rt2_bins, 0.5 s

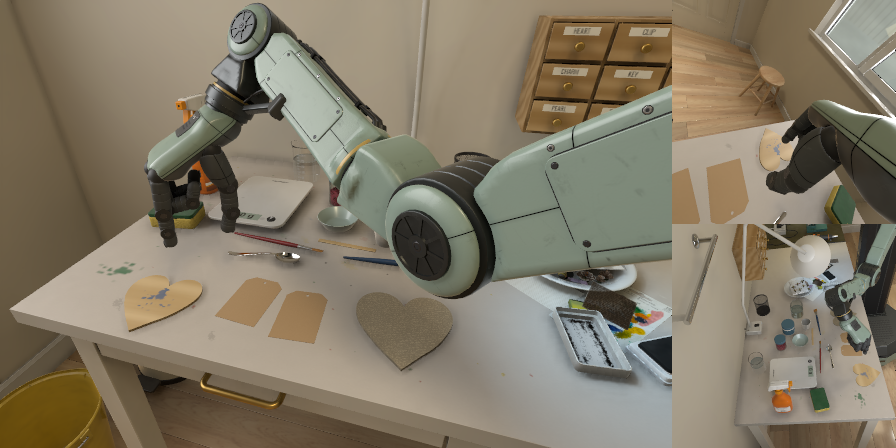R 668 -285 125, -1 0 -100, 77 64 -1, 37, tips 20 19 150, 21 98 154, 8 52 86, -13 48 77. Camera 355 101 403, 24 -83 -51, -96 -27 0

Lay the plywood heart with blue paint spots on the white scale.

0 177 158 120 127 127 141 109 127 105 128 127 147 125 128 128 131 128 128 131
